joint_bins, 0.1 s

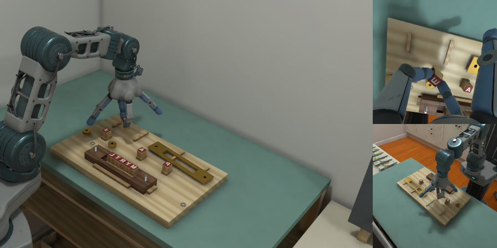R joints -27 16 18 93 3 67 119, 607 141 113, 4 -2 -100, -36 -93 0, 20, tips 0 -19 158, 116 0 145, 0 20 158, -116 0 145. Torso joints 532. Camera -205 -935 956, 61 59 -53, 74 -67 10

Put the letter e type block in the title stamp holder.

132 122 114 146 131 122 83 7 128 128 128 128 128 128 128 128 128 128 128 128 128
